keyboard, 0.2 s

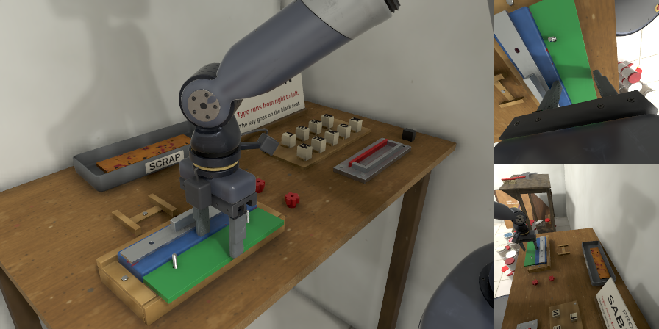R -44 393 506, 0 100 0, 72 0 -69, 64. Base. Camera 455, 0 47 88, 100 1 0

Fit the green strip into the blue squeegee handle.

> z6
